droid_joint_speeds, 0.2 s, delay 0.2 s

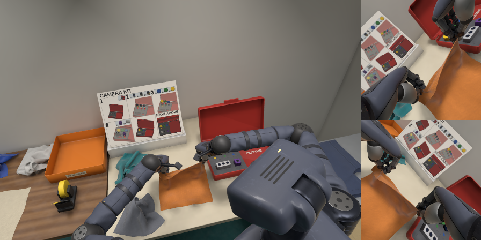R joints 85 34 -88 111 50 -78 72, 546 -65 131, 0 0 -100, 99 14 0, 0, tips 13 44 123, 22 50 126, 2 48 126, -13 47 122, -27 49 110. L joints 74 42 -78 102 60 -62 32, 581 109 105, 0 0 -100, -86 51 0, 0, tips 12 -51 120, 23 -53 125, 3 -58 126, -12 -50 122, -27 -52 109. Torso joints 648. Base. Camera -77 249 977, 72 -26 -64, -39 -92 -7

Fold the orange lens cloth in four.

[-0.14, 0.02, -0.10, 0.30, -0.44, -0.08, 0.31, 1.00, 0.000, 0.000, 0.000, 0.000, 0.000, 0.000, 0.000, 0.000, 0.000, 0.000, 0.000, 0.000, 0.000, 0.000, 0.000, -0.15, 0.13, -0.01, 0.19, -0.22, 0.14, 0.13, 1.00, 0.000, 0.000, 0.000, 0.000, 0.000, 0.000, 0.000, 0.000, 0.000, 0.000, 0.000, 0.000, 0.000, 0.000, 0.000, 0.000, 0.000, 0.000, 0.00]
